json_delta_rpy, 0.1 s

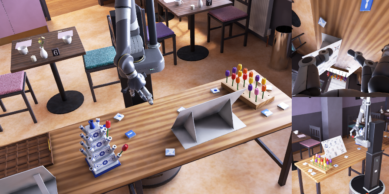R 398 11 269, 11 34 -93, -92 -33 -23, 46, tips 0 -36 176, 30 125 157, 0 33 178, -30 122 159. Base. Camera 1730 -144 1296, -79 9 -60, 19 98 -10

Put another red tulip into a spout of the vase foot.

{"arm": {"position": {"x": -3.9, "y": 23.8, "z": -1.5}, "rotation": {"roll": 0.3, "pitch": 0.8, "yaw": 3.3}}}
